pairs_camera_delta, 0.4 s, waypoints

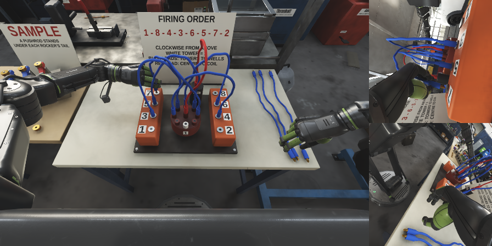R 353 75 492, 0 54 84, -100 1 0, 40, tips 15 19 124, 24 75 126, 6 75 125, -10 40 66, -21 39 60. L -111 -159 625, 78 0 63, -62 -20 76, 0, tips 12 -47 122, 24 -52 124, 6 -55 125, -10 -43 55, -22 -42 50. Base. Head 0 57. Camera 1428, 0 -54 -84

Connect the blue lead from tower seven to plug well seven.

R: position x=+0 y=+0 z=+0 grip=+1 thumb thumb_x=+0 thumb_y=-1 thumb_z=+0 index index_x=+0 index_y=+0 index_z=+0 middle middle_x=+0 middle_y=+0 middle_z=+0 ring ring_x=+0 ring_y=+0 ring_z=-1 little little_x=+0 little_y=+0 little_z=+0 | L: position x=+1 y=+2 z=+5 thumb thumb_x=+6 thumb_y=-16 thumb_z=-7 index index_x=-3 index_y=+9 index_z=-3 middle middle_x=-1 middle_y=+9 middle_z=-5 ring ring_x=+0 ring_y=+1 ring_z=+0 little little_x=+0 little_y=+0 little_z=+0 | base forward=+0 left=+0 turn_left=+0.0
